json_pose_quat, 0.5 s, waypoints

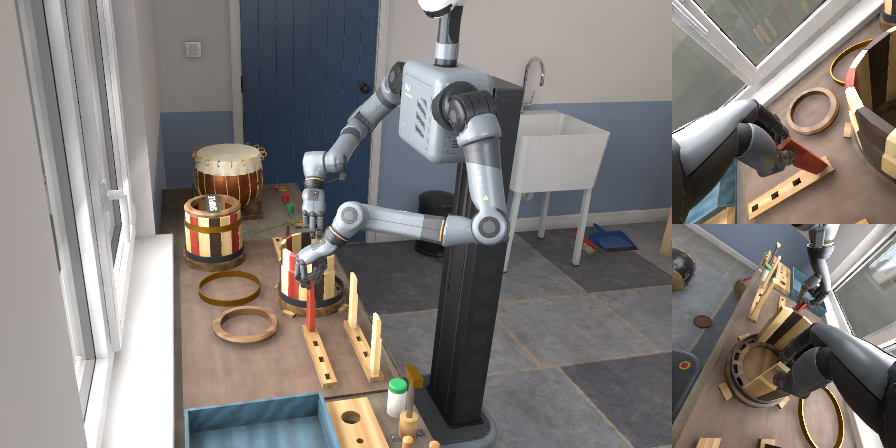R 389 -75 195, -1 1 -100, 31 95 0, 5, tips 18 37 123, 25 59 124, 6 58 124, -14 43 57. L 470 195 178, 0 0 -100, -100 2 0, 5, tips 17 -34 123, 25 -58 122, 6 -55 125, -13 -40 63. Base. Camera 794 1618 980, -24 -89 -40, -97 25 3
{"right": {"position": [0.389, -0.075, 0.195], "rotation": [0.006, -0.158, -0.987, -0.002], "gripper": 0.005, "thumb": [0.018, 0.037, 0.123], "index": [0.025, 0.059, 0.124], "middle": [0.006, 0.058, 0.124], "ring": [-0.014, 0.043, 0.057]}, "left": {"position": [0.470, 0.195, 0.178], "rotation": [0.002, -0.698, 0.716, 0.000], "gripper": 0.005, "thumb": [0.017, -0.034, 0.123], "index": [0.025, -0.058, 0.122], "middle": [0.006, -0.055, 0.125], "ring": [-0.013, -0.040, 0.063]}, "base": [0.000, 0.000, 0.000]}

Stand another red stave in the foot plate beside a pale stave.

{"right": {"position": [0.389, -0.075, 0.191], "rotation": [0.005, -0.158, -0.987, -0.002], "gripper": 0.000, "thumb": [0.023, 0.071, 0.105], "index": [0.024, 0.041, 0.116], "middle": [0.006, 0.041, 0.114], "ring": [-0.013, 0.043, 0.057]}, "left": {"position": [0.469, 0.196, 0.179], "rotation": [-0.003, -0.699, 0.716, -0.001], "gripper": 0.000, "thumb": [0.022, -0.067, 0.106], "index": [0.024, -0.045, 0.117], "middle": [0.006, -0.035, 0.112], "ring": [-0.013, -0.041, 0.058]}, "base": [0.000, 0.000, 0.001]}
